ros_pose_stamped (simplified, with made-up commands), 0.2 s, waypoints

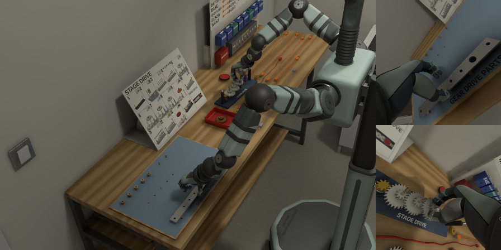R 569 -153 79, -1 0 -100, 94 -35 -1, 20, tips 12 23 104, 20 55 105, 5 56 105, -8 36 47. L 390 563 45, 0 0 -100, -100 -2 0, 42, tips 13 -12 104, 20 -67 105, 5 -67 105, -9 -34 55. Base. Camera -241 1445 1203, 46 -64 -62, -84 -53 -7
right_pose: {position: {x: 0.5685, y: -0.1533, z: 0.0791}, orientation: {x: -0.823, y: -0.569, z: 0.005, w: 0.004}}
right_gripper: {position: 0.0202}
right_thumb: {thumb_x: 0.0121, thumb_y: 0.0228, thumb_z: 0.1043}
right_index: {index_x: 0.0203, index_y: 0.0553, index_z: 0.1049}
right_middle: {middle_x: 0.0049, middle_y: 0.0561, middle_z: 0.1052}
right_ring: {ring_x: -0.0084, ring_y: 0.0359, ring_z: 0.0472}
left_pose: {position: {x: 0.3897, y: 0.5627, z: 0.0452}, orientation: {x: 0.714, y: -0.700, z: 0.001, w: 0.001}}
left_gripper: {position: 0.0425}
left_thumb: {thumb_x: 0.0126, thumb_y: -0.0117, thumb_z: 0.1045}
left_index: {index_x: 0.0199, index_y: -0.0668, index_z: 0.1049}
left_middle: {middle_x: 0.0051, middle_y: -0.0669, middle_z: 0.1051}
left_ring: {ring_x: -0.0086, ring_y: -0.0339, ring_z: 0.0554}
base: {forward: 0.0000, left: 0.0000, turn_left: 0.000}

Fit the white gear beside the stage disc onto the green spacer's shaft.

right_pose: {position: {x: 0.5566, y: -0.1508, z: 0.1075}, orientation: {x: -0.813, y: -0.583, z: 0.002, w: 0.001}}
right_gripper: {position: 0.0382}
right_thumb: {thumb_x: 0.0121, thumb_y: 0.0143, thumb_z: 0.1043}
right_index: {index_x: 0.0193, index_y: 0.0651, index_z: 0.1049}
right_middle: {middle_x: 0.0049, middle_y: 0.0649, middle_z: 0.1051}
right_ring: {ring_x: -0.0084, ring_y: 0.0338, ring_z: 0.0522}
left_pose: {position: {x: 0.3895, y: 0.5628, z: 0.0454}, orientation: {x: 0.714, y: -0.700, z: 0.001, w: 0.001}}
left_gripper: {position: 0.0426}
left_thumb: {thumb_x: 0.0127, thumb_y: -0.0115, thumb_z: 0.1044}
left_index: {index_x: 0.0199, index_y: -0.0667, index_z: 0.1049}
left_middle: {middle_x: 0.0058, middle_y: -0.0675, middle_z: 0.1050}
left_ring: {ring_x: -0.0085, ring_y: -0.0339, ring_z: 0.0555}
